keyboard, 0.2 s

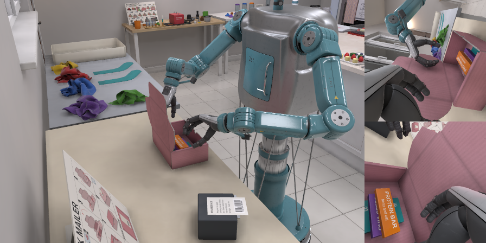R -76 591 1243, 3 100 5, -53 6 -85, 50, tips 15 14 124, 21 79 125, 4 80 125. L 15 564 1014, -69 73 -1, 41 38 -83, 48, tips 15 -16 124, 21 -79 126, 4 -79 125. Base. Camera 718, -1 44 90, 100 3 0

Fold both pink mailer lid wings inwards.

R> a10 r2 w12 k3 q8 j1 L> a11 f1 s2 k3 e6 j6 z3 middle 0 -1 -1
